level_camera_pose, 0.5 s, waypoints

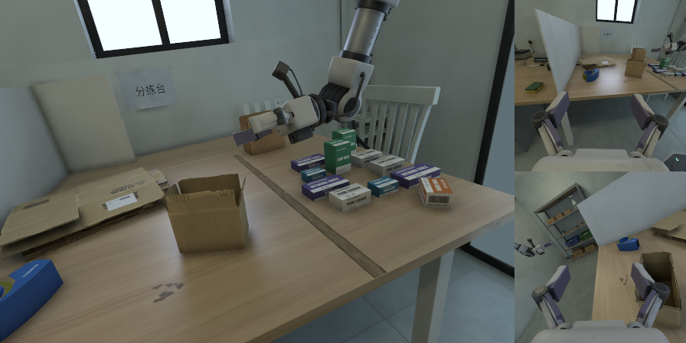R -42 110 450, -89 7 -44, -38 40 83, 96. L -322 112 -190, -21 7 97, 98 0 21, 96. Camera 369, -5 38 93, 99 13 0
R490528363411507456462540583096 L420528202479507597598500521096

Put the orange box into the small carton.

R495530364416507446451534580096 L419528202
